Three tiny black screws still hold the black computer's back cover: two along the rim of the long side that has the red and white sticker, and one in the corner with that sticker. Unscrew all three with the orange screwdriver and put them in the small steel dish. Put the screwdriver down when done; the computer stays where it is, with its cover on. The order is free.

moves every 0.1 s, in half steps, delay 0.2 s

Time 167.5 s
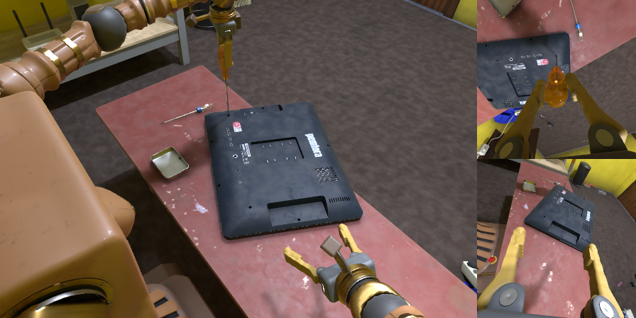C548 R535660337472547584593491537100e535570250 L490650476501600502469499595031e425600432

L492494491502626501500
L492498491502640501500
L492498491502644501500
L492498493502646501500
L492498491502646501500
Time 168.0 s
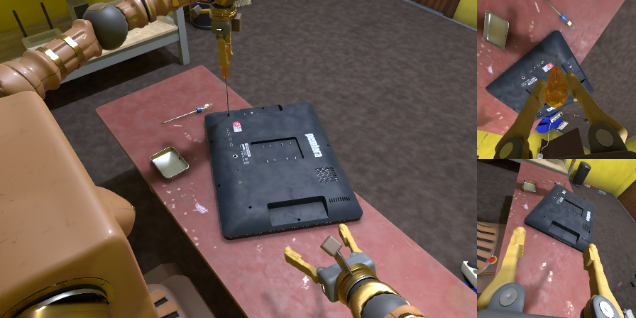C548 R535660337472547584593491537100e535570250 L490649476501600501529499596031e425599431

L492498493502646501500
L492498491502646501500
L498498493501648502500
L493498494502648501500
L494498492502648501500
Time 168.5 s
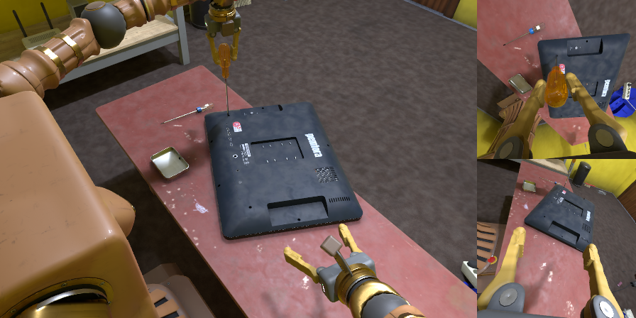C548 R535660337472547584593491537100e535570250 L490649476501600501597499524031e425598431

L492498493502646501500
L492498491502646501500
L496498493501646502500
L494498492501648502500
L494498492501648502500
